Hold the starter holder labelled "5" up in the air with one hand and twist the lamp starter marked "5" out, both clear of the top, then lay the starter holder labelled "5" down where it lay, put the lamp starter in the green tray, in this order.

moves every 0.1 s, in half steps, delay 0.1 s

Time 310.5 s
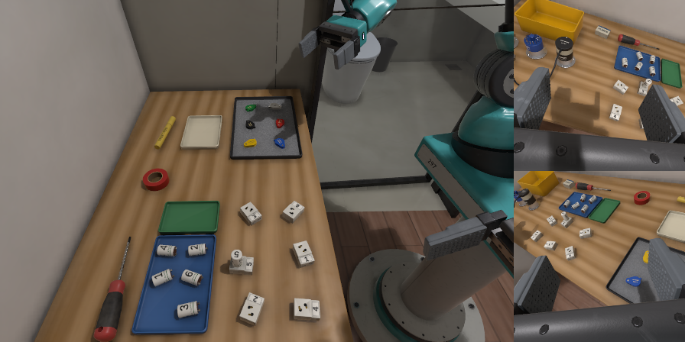C547 R536575410428530437437509577094 L547568274408536484483499598094

hold
R500500500508496507500 L487510511499502497500
R500500500520492518500 L467524530499506493500
R500500500537484532500 L449538547500510488500
R500500500550478546500 L439546556498512487500
R500500500561474555500 L436554558497512485500
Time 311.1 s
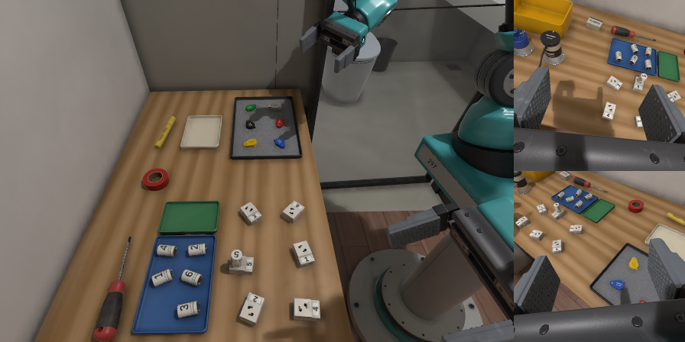C547 R536575410428530437431475568094 L538576282410542489489501599094

R500500500571470562500 L433556559499512486488
R500500500575466567500 L434556557499512486500
R499502502575466567500 L434558557499510486481
R500500500575468567500 L437558556500510488500
R500500500576466570500 L437562556500510488485
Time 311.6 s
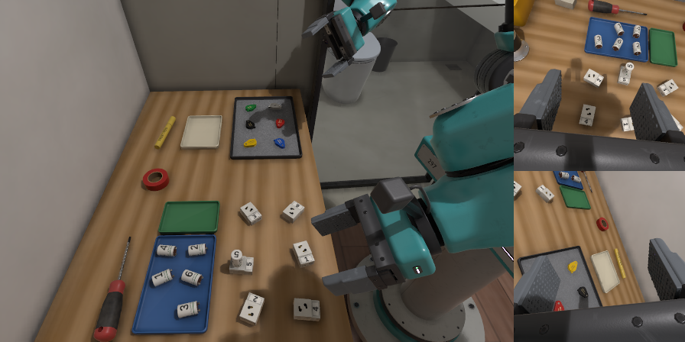C547 R536575410428530437451414514094 L522590297415553497498503600070

R500500500575466567500 L440564551501510487500
R500500500575468567500 L441566549501508487485
R500498500570470564500 L444572542502508485500
R500500500564472558500 L446578539503510483500
R500500500555476549500 L457574529503508486500
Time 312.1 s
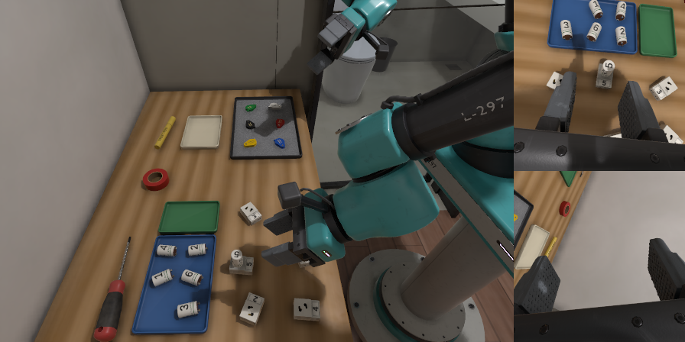C547 R536575410428530437514418445094 L506609311423564504507503600046

R500500500541482534500 L472562517504506489500
R500500500525490521500 L484540507503504490500
L494516503
hold
R500500500500500500500
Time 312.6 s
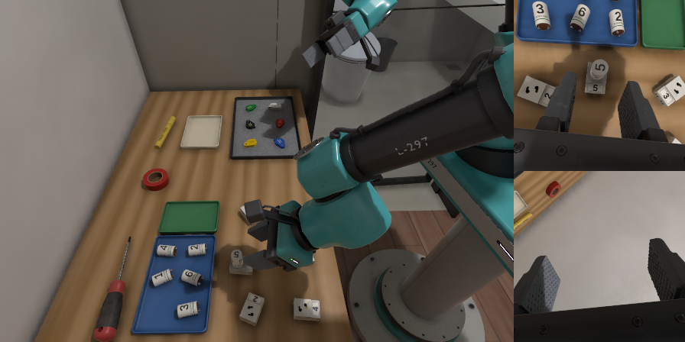C547 R536575410428530438537441428094 L500620314429570508511500599046

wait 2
R494500490501496503500 L496522500
R487500479506488506500 L490554501500496500500
R478500465511482509500 L487568502
R476500457514478512500 L487558502
R473502453513478514500 L488544500
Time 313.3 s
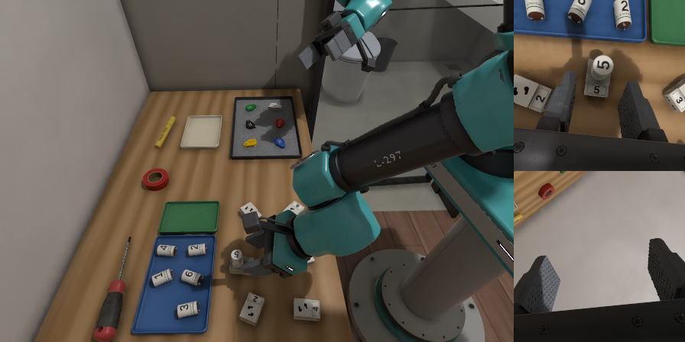C547 R534575406432530433545446429094 L498629315429570507510500600046

R472502452515478515500 L492530502500500500460
R474504451516478513500 L496514500501498503460
R474504451515478515500 L498504499501498503460
R474504451515478515500 L500500500500500500463
R474506451515478515500
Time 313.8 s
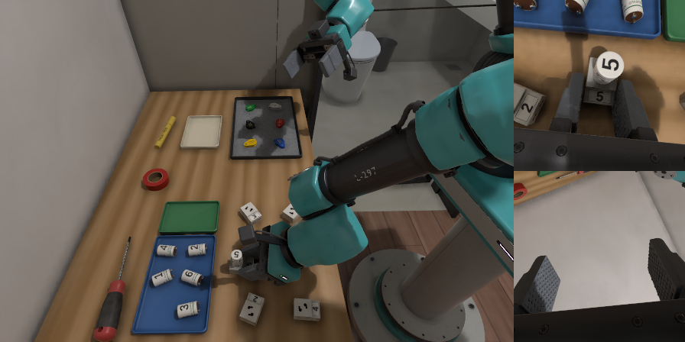C547 R526576392444532424568465435094 L496636315428569506509500600029

R474508451515478515500
R476508452515478515496
R477510451514478517500 L500492500
R479512452514480517489 L500478500
R479512452514480517500 L499466502496510503500
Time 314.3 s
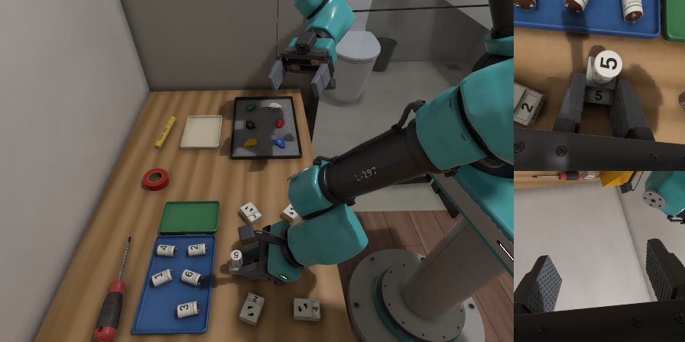C547 R519578378455536418584484448086 L497635315428569506509500600029

R478512449514480517483 L501458503489522508500
R478516449514480517500 L503458504485530510500
R480516450514480517480 L503460504483530509500
R482516451514480519500 L503462504483530509500
R482518451514480519484 L504462505484532512500
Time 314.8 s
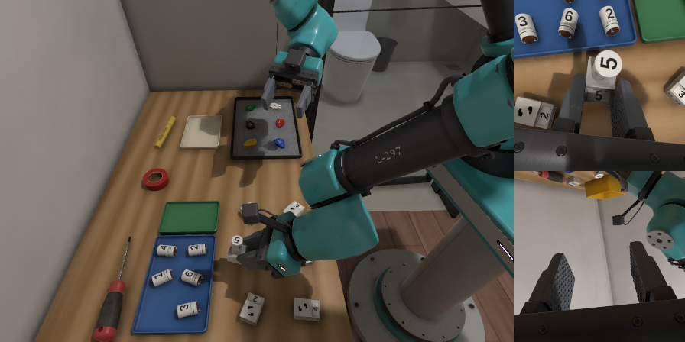C547 R513582364466540415593504464051 L497624316426565515530512595029

R483520452514480517500 L506464506485532510500
R484522450514480517493 L505466507483530509500
R484524450513480518500 L508468507483530509500
R484524450513480518500 L510470508483532509500
R486524451513480518500 L511472509483532509500
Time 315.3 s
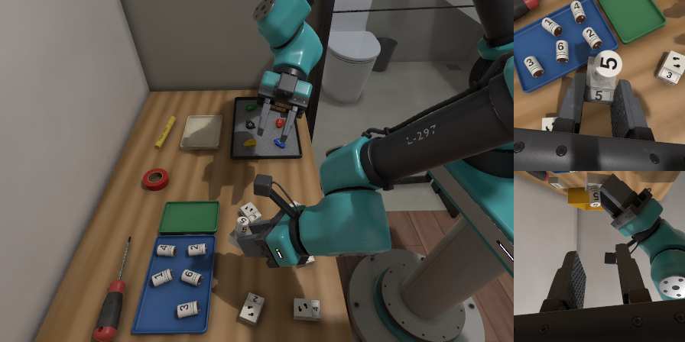C547 R508588351475546415596524485035 L499615317426562528554530579029

R486526451513480518500 L513474510483530509500
R489530450513480518500 L513476510483530509500
R489530450513480518500 L515480510482532508500
R492526457511482517500 L513482510484528507500
R493522467508486514500 L511486509488522505500
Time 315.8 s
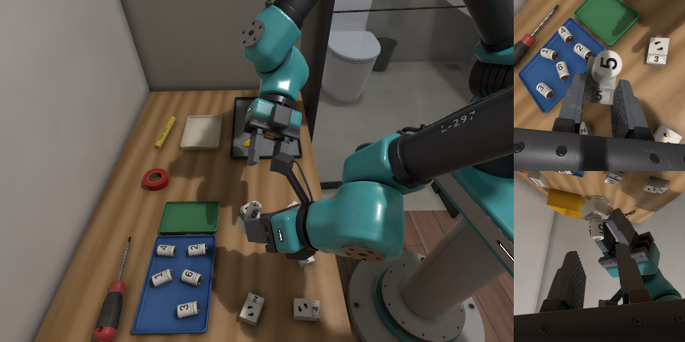C547 R505596338482553417591541507035 L502608320431561539571546554029

R496514479505492507500 L508492507494514503500
R498506492
hold
hold
R501500498
R503502483
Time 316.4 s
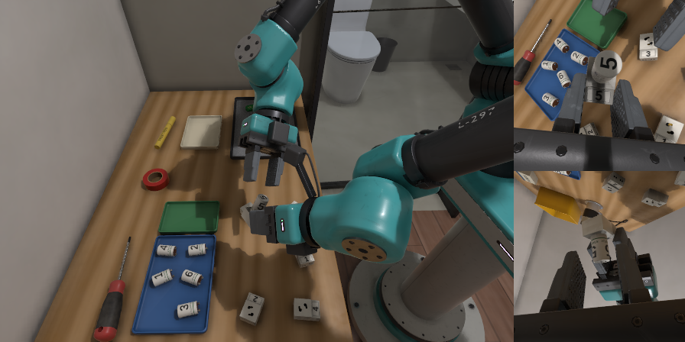C547 R504598334484554418588545513035 L504607321433561542574549546029

R501506469
R500510468
R498510474
R496510482
R497510485
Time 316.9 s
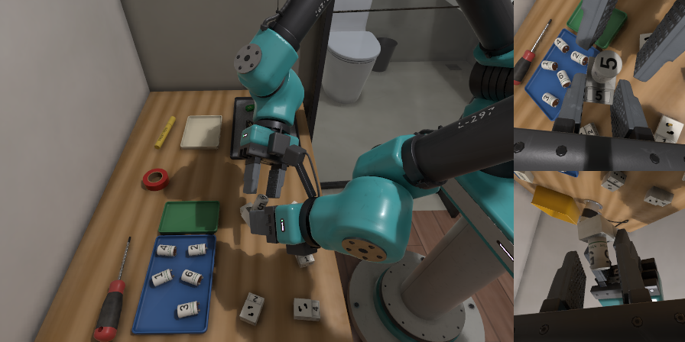C547 R504600327484554418588545513035 L504607321433561542574549546029

hold
R500500496
R498500499502502501465
hold
R500500500500500500500
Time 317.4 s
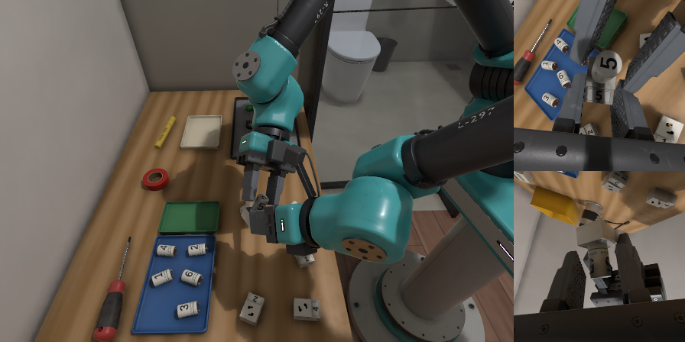C547 R504601325483555418588545512028 L504607321433561542574549546029

hold
hold
hold
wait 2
R500500500503492504500
R500500500508482507500
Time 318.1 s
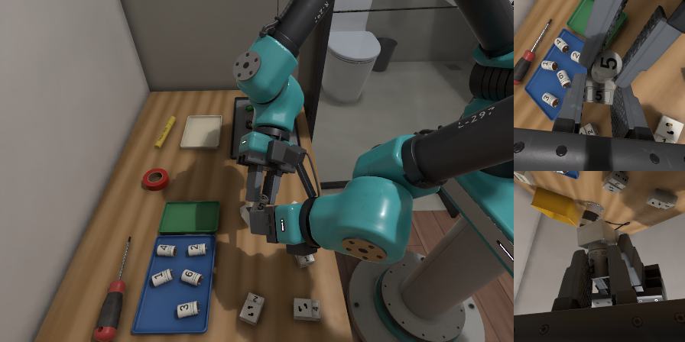C547 R504601325485555418588546515020 L504607321433561542574549546029

R500500500511474509500
R498500499513470510500
R498500499515468510500
R498498499516468509500
R498498499516468509500
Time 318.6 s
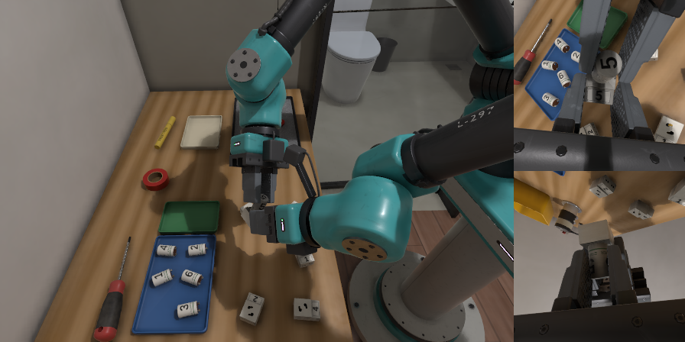C547 R503601325502565424575549544020 L504607321433561542574549546029

R500496500515468510500 L500500500500502500500
R502494501515468510500
R503492499515468510500
R503492499512472507500
R502492501510474506500
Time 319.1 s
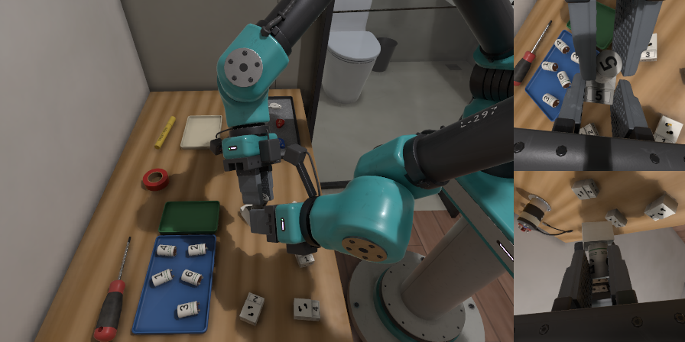C547 R504600325515576437554547570020 L504606321433561543574549546029

R502492501509480505500
R502492501505486503500
hold
R502494501
hold
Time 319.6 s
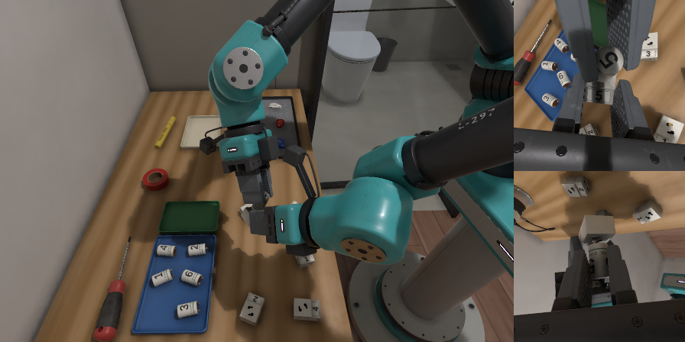C547 R504599325519579442545545577020 L503607321433561542574549546029

hold
hold
R503492504 L497506496501496498500
R505484507 L494512494504492497500
R498478520507502504500 L491514495509484496500
R490474531513502510500 L490516492513474493500
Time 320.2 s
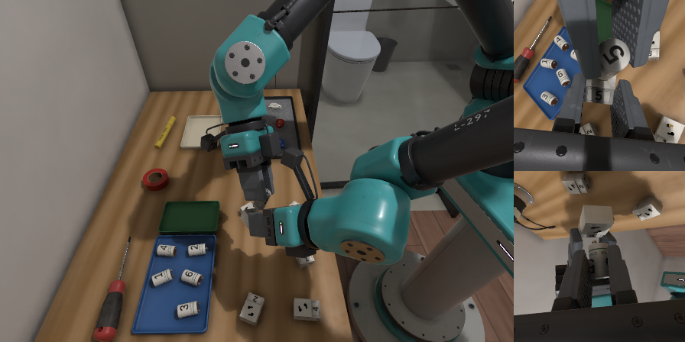C547 R505597327519580442545545577020 L503609320432562541573547550029

R483472539518502512500 L490516492516470493500
R481472538522504514500 L489518491516470493500
R481478531524502515500 L489516491516470493500
R480484523524502515500 L490518492516470493500
R482492513524500515500 L490520492516470493500
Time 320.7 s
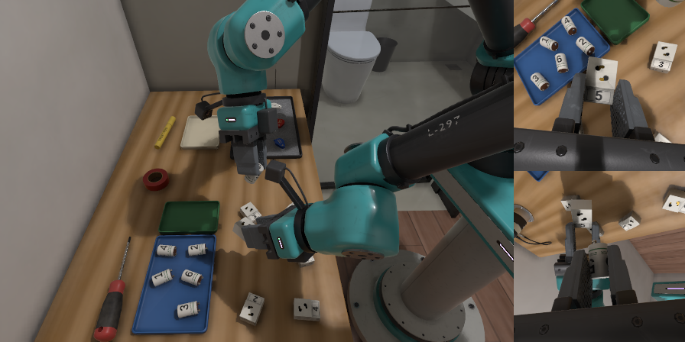C547 R500590336508590458542535584020 L500613318427561530558533574029

R481498505524500515500 L490522492517470491500
R481502501524500515500 L492524493517472491500
R479502500524500515500 L492526493516472493500
R478500499523500517500 L493530492516470493500
R477500501522500519500 L494536494515470490500
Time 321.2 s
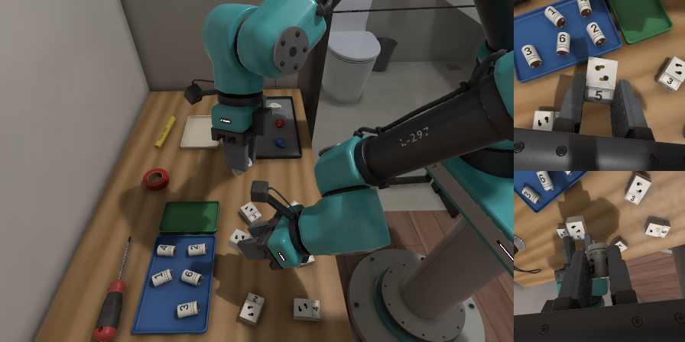C547 R495590338495598479538521590020 L497620316425563519537517591029

R478500499520500518500 L496538495515470490500
R478500499520498518500 L497542496515472490500
R478500499519498520500 L500544496512474491500
R479500500518498521500 L501544498510478490500
R484500500518498521500 L500536500507488495500
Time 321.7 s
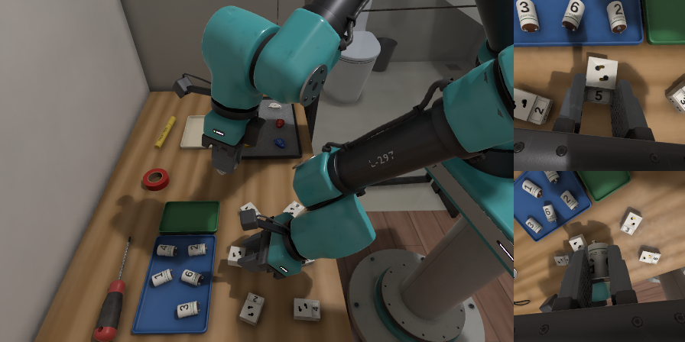C547 R488590338478597498534510593020 L497631315428569507512502599029

R488498500518496521500 L500526500
R493498501516494520500 L500514500500500500500
R495498502516494520500 L500508500500500500517
R496500503515494522500
R495500502512492523500 L500500500
